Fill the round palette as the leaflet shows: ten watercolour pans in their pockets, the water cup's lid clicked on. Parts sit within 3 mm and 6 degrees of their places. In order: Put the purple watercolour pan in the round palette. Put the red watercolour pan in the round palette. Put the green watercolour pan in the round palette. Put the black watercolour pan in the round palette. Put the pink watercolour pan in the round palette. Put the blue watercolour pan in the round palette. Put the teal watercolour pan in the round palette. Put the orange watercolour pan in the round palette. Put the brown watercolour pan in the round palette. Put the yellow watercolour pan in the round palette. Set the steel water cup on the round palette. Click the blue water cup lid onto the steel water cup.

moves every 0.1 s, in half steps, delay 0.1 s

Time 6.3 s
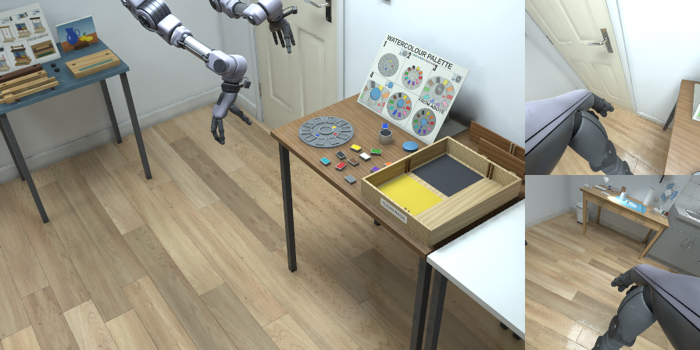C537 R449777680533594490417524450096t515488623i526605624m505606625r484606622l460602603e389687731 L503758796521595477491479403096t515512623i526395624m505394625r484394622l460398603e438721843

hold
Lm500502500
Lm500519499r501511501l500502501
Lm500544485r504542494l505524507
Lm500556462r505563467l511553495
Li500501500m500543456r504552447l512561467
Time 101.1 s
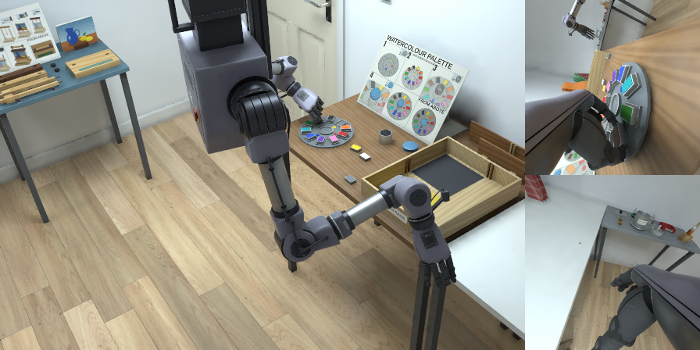C537 R587791528518594529525524406096t515488623i526605624m505606625r484606622l460602603e494763529 L526816754557581514460512591021t514480625i522432626m505456565r488458557l472461552e450737715

Lt500501500i500499500
Lt500501500i500499500
Lt500504500i500497500
L500498500t501508500i501491499m500500503r500501503l500501503
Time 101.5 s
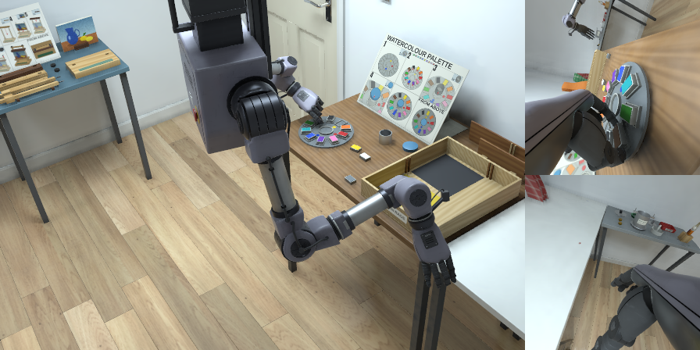C537 R587791528518594529525524406096t515488623i526605624m505606625r484606622l460602603e494763529 L526816754557581514460512591023t514482624i522431626m505456565r488458557l472461552e450737715

L500486500t501511500i501487499m500500506r500501505l500501505
L502472499t501507500i501491500m500500506r500501506l500502505
L508466487500494500500t500502500i500496500m500500506r500501505l500501504
L518470466500486500500t500498500r500501504l500500503
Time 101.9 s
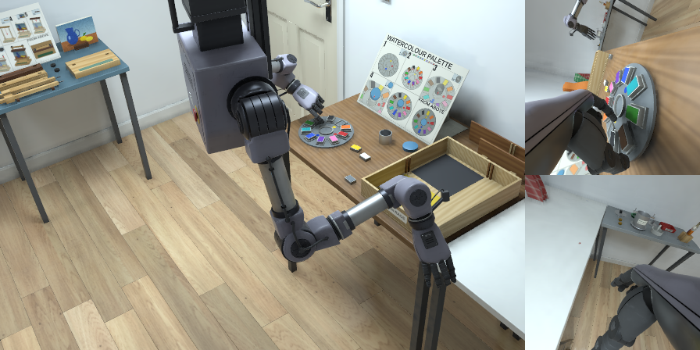C537 R587791529518594529525524406096t515488623i526605624m505606625r484606622l460602603e494763529 L527811753557581515459512590038t515491625i524419626m505456571r489460563l473463557e444736716

L533478440500482500500t500496500l500500502
L545482421500480500500m500500501
L552488411499478498500
L551492409501478497500
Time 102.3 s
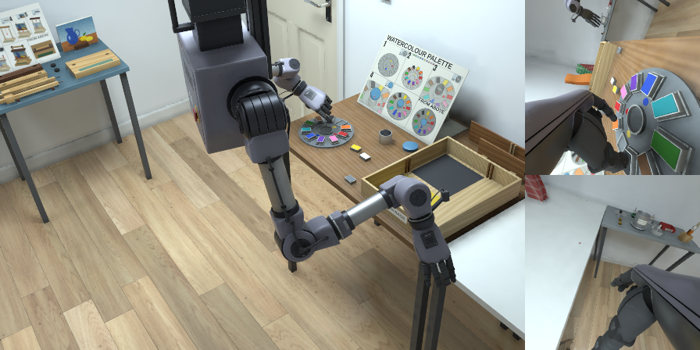C537 R587791528518594529525524406096t515488623i526605624m505606625r484606622l460602603e494763529 L535808739553581523446511584034t515487625i523420626m505456574r489460566l473463559e434739712

L550500411501476497500
L551504413501476497500
L553508412501478497500
L551512415502478499500
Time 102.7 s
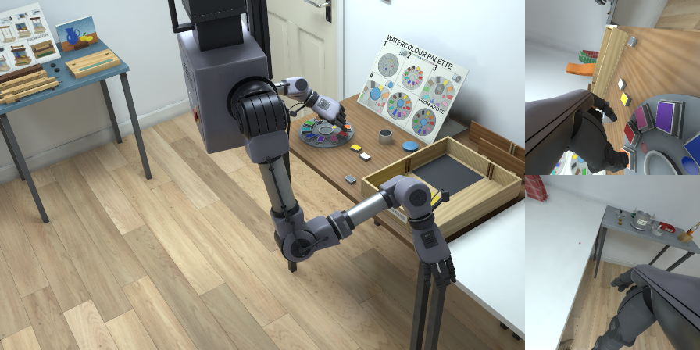C537 R587791528518594529525524406096t515488623i526605624m505606625r484606622l460602603e494763529 L546808721550581532434511574034t515487625i523420626m505456574r489460566l473463559e435752695

L549518420500478500500
L541520429502480499500
L531526447502484499500
L521526463502490499500
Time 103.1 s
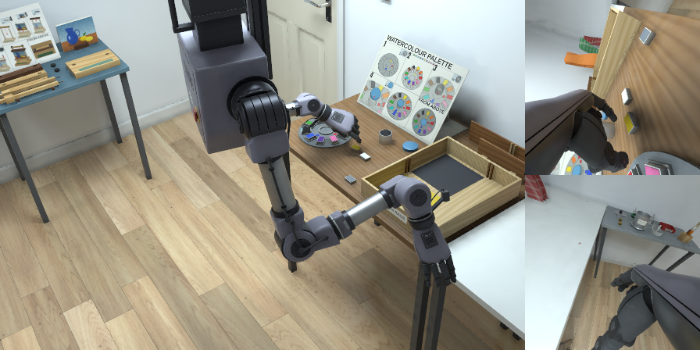C537 R587791528518594529525524406096t515488623i526605624m505606625r484606622l460602603e494763529 L554812708545580538425511565034t515487625i523420626m505456574r489460566l473463559e441761677

L513518481500494500500
L504508492
hold
L500500500
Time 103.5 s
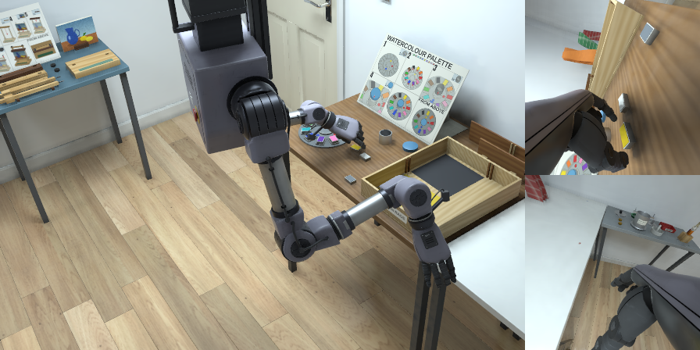C537 R587791528518594529525524406096t515488623i526605624m505606625r484606622l460602603e494763529 L556815704544580540422512562034t515487625i523420626m505456574r489460566l473463559e445763669

hold
hold
hold
L499510498502500499500i500502500
L499520498t500496500i500505500
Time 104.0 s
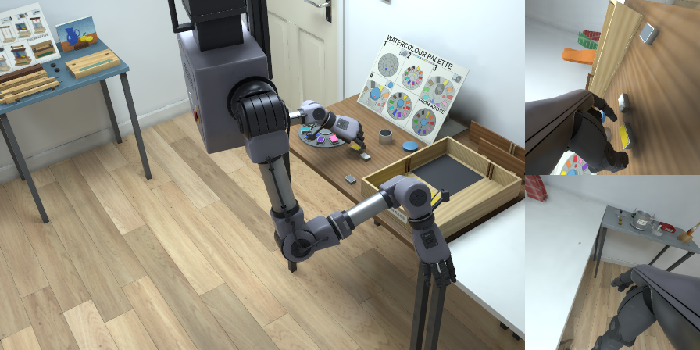C537 R587791528518594529525524406096t515488623i526605624m505606625r484606622l460602603e494763529 L556815704544580540422512562034t515487625i523420626m505456574r489460566l473463559e445764668

L499520498
L500514500t500496500i500505500
Lt500496500i500505500
Lt500496500i500505500
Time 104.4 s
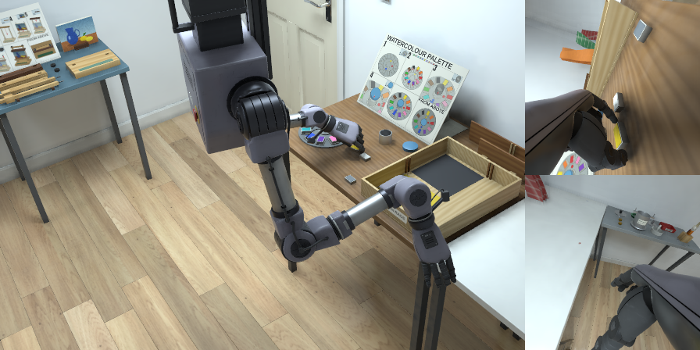C537 R587791528518594529525524406096t515488623i526605624m505606625r484606622l460602603e494763529 L556818704544580541422511562028t515484625i523425626m505456574r489460566l473463559e446764668

Lt500496500i499505500
Lt500496500i499505500
Lt500495500i499505500
Lt500499500i500501500
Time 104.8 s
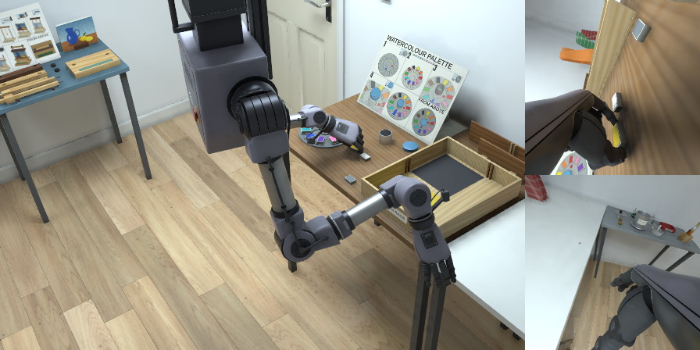C537 R587791528518594529525524406096t515488623i526605624m505606625r484606622l460602603e494763529 L556819704544580541422511562021t515479625i522431626m505456574r489460566l473463559e446764668

Lt501495499i500505499
L500496500t501493499i499508498m500500497r500500497l500500498
L500484500
L499472503500498500500t500492499i499509498m500500497r500500497l500500497
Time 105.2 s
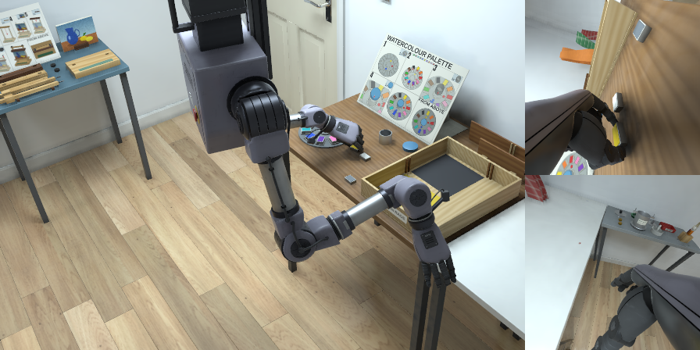C537 R587791528518594529525524406096t515488623i526605624m505606625r484606622l460602603e494763529 L556817704544580541422511562019t515479625i522432626m505456572r489460563l473463558e446764668

L499470509500490500500t501491498m500500497r500500497
L497474516500478500500m500500497l500500498
L496480525500468500500m500500497r500500497l500500498
L495480535501464502500
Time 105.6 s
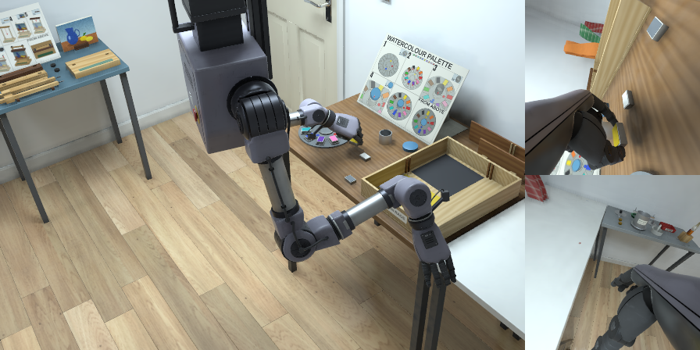C537 R587791528518594529525524406096t515488623i526605624m505606625r484606622l460602603e494763529 L555812707538580546415511551019t514478624i522432626m505456568r489460560l473463555e445764666

L495482542503462501500t502492499m500500497r500499498l500499498
L495486542502460499500
L494490538500460500500
L495490540500460500500m500499499r500499499l500499499
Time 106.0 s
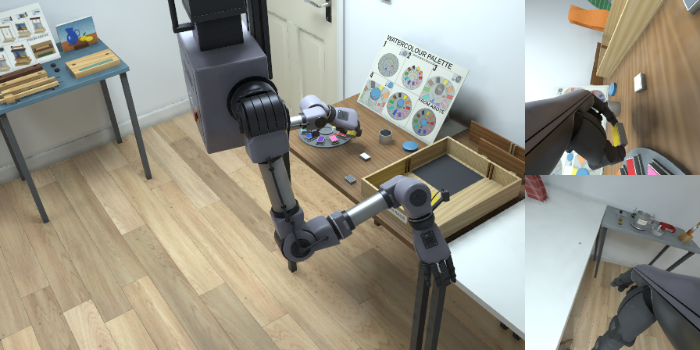C537 R587791528518594529525524406096t515488623i526605624m505606625r484606622l460602603e494763529 L553809716524580554404511526019t515478624i522432626m505456565r488459558l473462553e447764663

L496492544502462499500
L496496544502462499500
L495498542503462501500
L495498542503460501500
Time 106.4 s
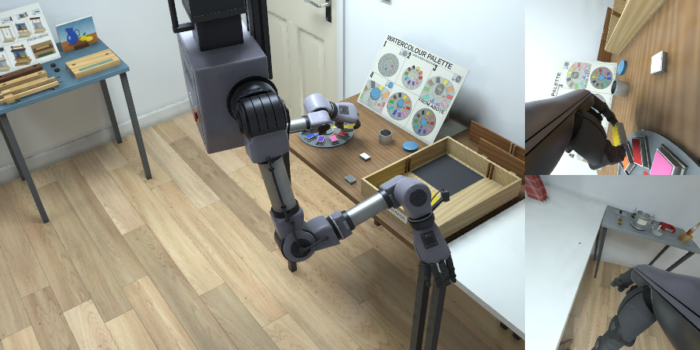C537 R587791528518594529525524406096t515488623i526605624m505606625r484606622l460602603e494763529 L551808725508580559401511499019t515478624i522432626m505455565r488458558l473461553e451764664

L497498541502460499500
L495502542500460500500
L496504544500462500500
L496504544501462502500
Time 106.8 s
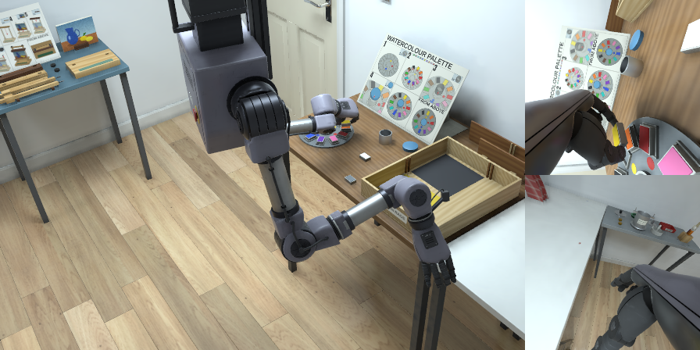C537 R587791528518594529525524406096t515488623i526605624m505606625r484606622l460602603e494763529 L550808734492580559405511472019t515478624i522432626m505455565r488458558l473461553e458764666

L494506544501462502500
L494508544502460499500
L495512540502462499500
L497514535501466502500
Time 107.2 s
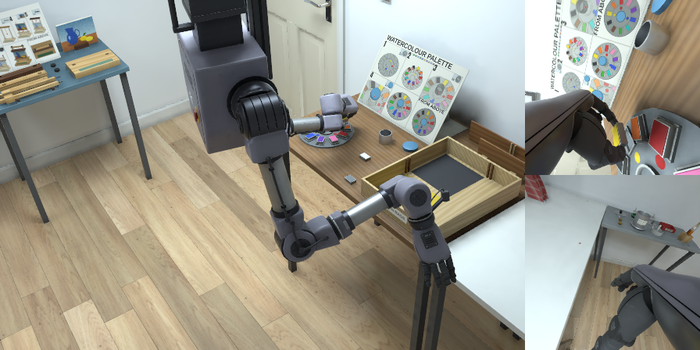C537 R587791528518594529525524406096t515488623i526605624m505606625r484606622l460602603e494763529 L548810742476580555416511447019t515478624i522432626m505455565r488458558l473461553e466762670

L499514528501474502500
L498512520500482500500
L497510510
L497508505500496500500
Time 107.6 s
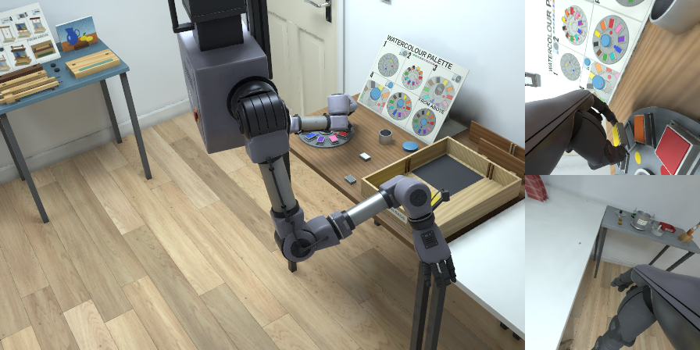C537 R587791528518594529525524406096t515488623i526605624m505606625r484606622l460602603e494763529 L547812747468580551424511435019t515478624i522432626m505455565r488458558l473461553e472760672

hold
hold
hold
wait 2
L502504499
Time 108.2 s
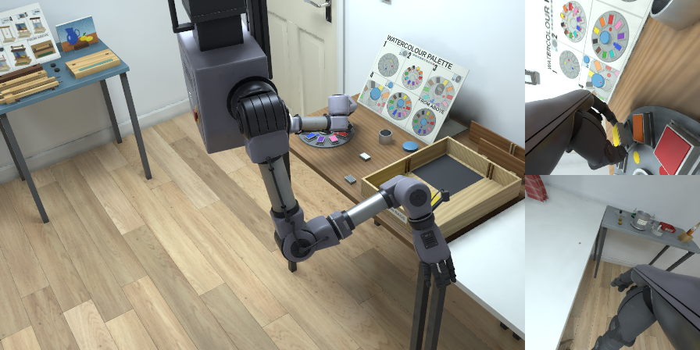C537 R587791528518594529525524406096t515488623i526605624m505606625r484606622l460602603e494763529 L547813747468580551425511435019t515478624i522432626m505455565r488458558l473461553e473760672

L502508499502500499500
L504510499
L502512499
L501512502
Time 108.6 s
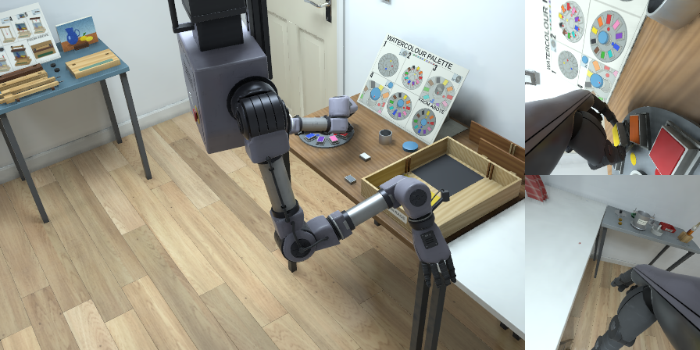C537 R587791528518594529525524406096t515488623i526605624m505606625r484606622l460602603e494763529 L547815747468580551425512435019t515478624i522432626m505455565r488458558l473461553e474759672

L501510502
hold
L499502498499500498500
hold
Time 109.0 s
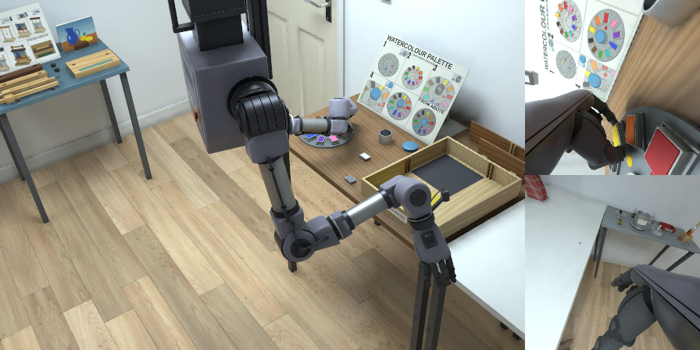C537 R587791528518594529525524406096t515488623i526605624m505606625r484606622l460602603e494763529 L547816747468580551425512435020t514478624i522433626m505455565r488458558l473461553e474759672

hold
L500500500t501495499i499505499
Lt500499500i500501500
Lt500501500i500499500
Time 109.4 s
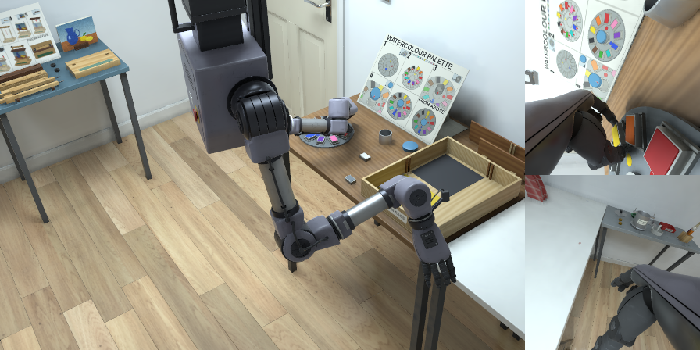C537 R587791528518594529525524406096t515488623i526605624m505606625r484606622l460602603e494763529 L547816747469580551425512435020t514479624i522432626m505455565r488458558l473461553e474759672

hold
Lt500501500i500499500
Lt500501500i500499500
Lt500504500i500496500
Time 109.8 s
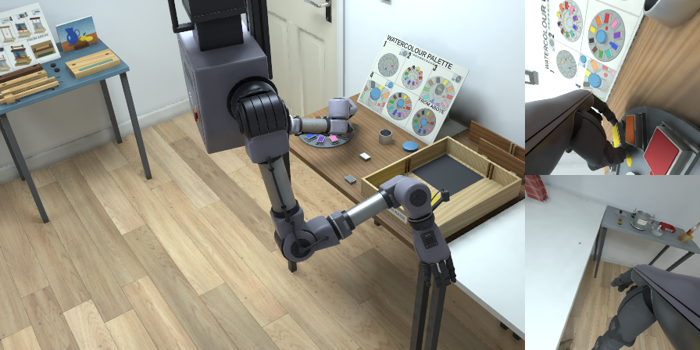C537 R587791528518594529525524406096t515488623i526605624m505606625r484606622l460602603e494763529 L547816747469580551425512435022t514480624i522431626m505455565r488458558l473461553e474759672

L500496500t501508500i501490500m500501503r500501503l500501503
L500484500t501510500i501489500m500501506r500501505l500501504
L502470499500502500500t501510500i501489500m500501507r500501506l500501505
L506468494501510502500t501508500i501492500m500500506r500501505l500501504
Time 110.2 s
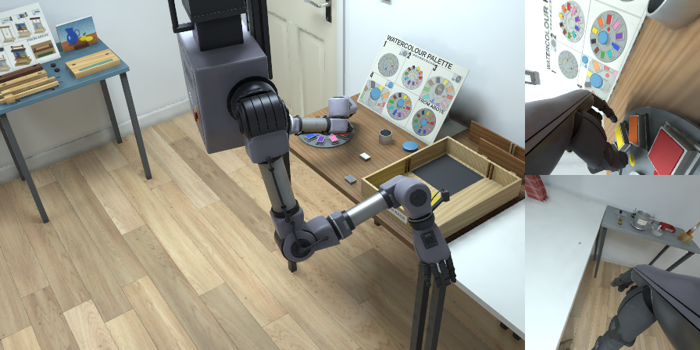C537 R587791528518594529525524406096t515488623i526605624m505606625r484606622l460602603e494763529 L547813747469580551425512435037t515490625i524419626m505456570r489460562l473462556e473760672

L513472487501522502500t500504500
L521478476500530500500t500501500m500500502r500500502
L528478469500536500500l500500501
L533480466500538500500
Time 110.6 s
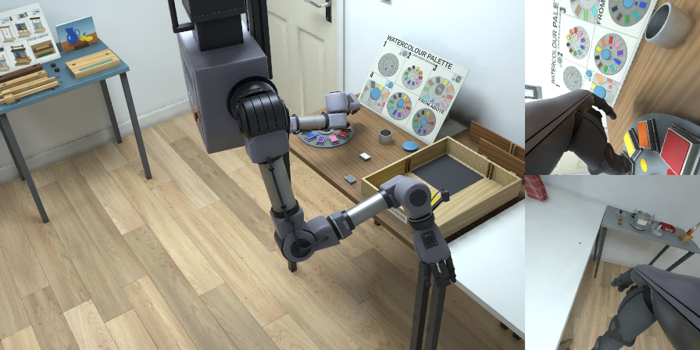C537 R587791528518594529525524406096t515488623i526605624m505606625r484606622l460602603e494763529 L552808743479580557413512452043t515494625i524414626m505457574r489460565l473463559e468761670

L533484468502538499500
L533486468502538499500
L533488468500538500500
L533492468498538501500
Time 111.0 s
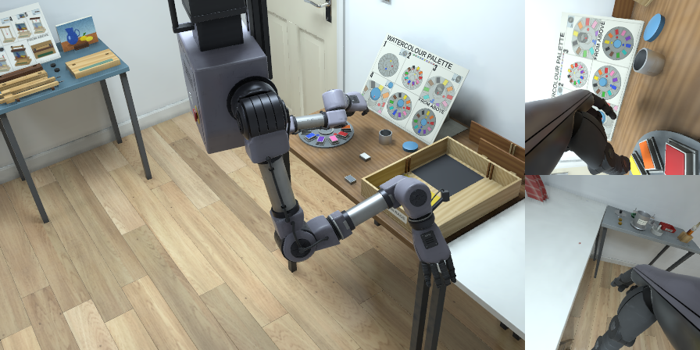C537 R587791528518594529525524406096t515488623i526605624m505606625r484606622l460602603e494763529 L560805736495579561403512477043t515493625i524414626m505457574r489460566l473463560e466762668

L535492467500538500500
L533494468500538500500
L533496468498538501500
L533498468498538501500
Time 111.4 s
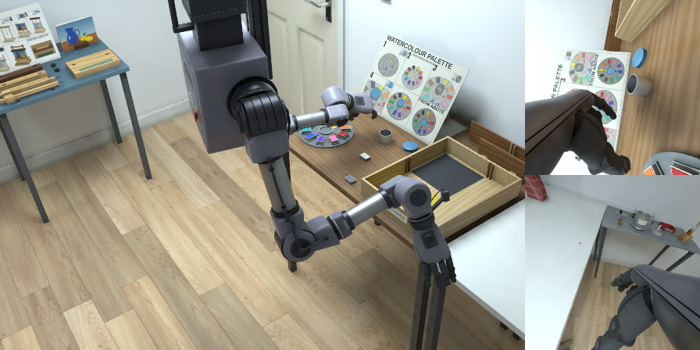C537 R587791528518594529525524406096t515488623i526605624m505606625r484606622l460602603e494763529 L567803729511579560401511504043t515493625i524414626m505457574r489460566l473463560e466762667

L536498469500538500500
L533500468500538500500
L534502469500538500500
L534504469500540500500
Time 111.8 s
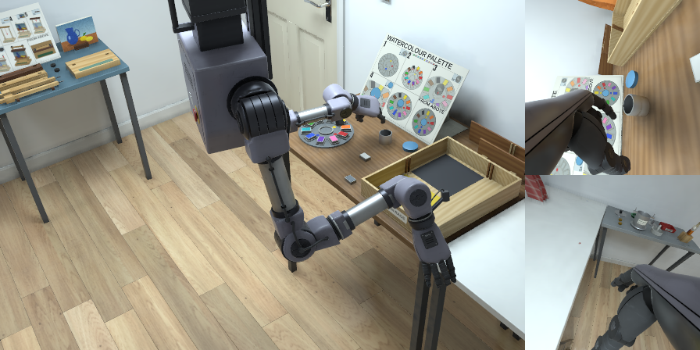C537 R587791528518594529525524406096t515488623i526605624m505606625r484606622l460602603e494763529 L575803722526579555405511530043t515493625i524414626m505457574r489460566l473463560e469761668

L534508469501540502500
L530510471499538503500
L528512476498534501500
L520514483498526501500
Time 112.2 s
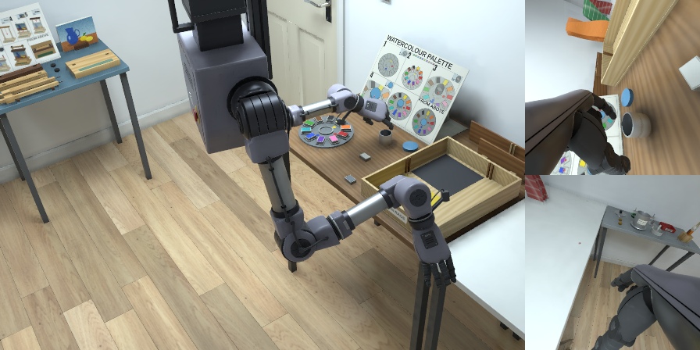C537 R587791528518594529525524406096t515488623i526605624m505606625r484606622l460602603e494763529 L582805716540579546417510554043t515493625i524414626m505457574r489460566l473463560e473759672

L513516489500516500500
L508512491500510500500
hold
L502500499
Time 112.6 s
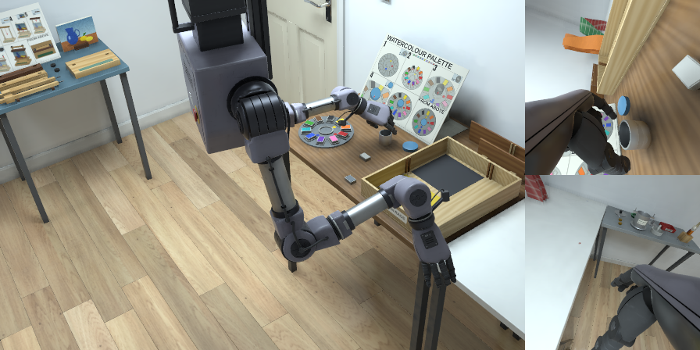C537 R587791528518594529525524406096t515488623i526605624m505606625r484606622l460602603e494763529 L585807714543579543422510561043t515493625i524414626m505457574r489460566l473463560e475758673

hold
hold
hold
L500516500498500501500t500498500i500501500
L499530498t500497500i500503500
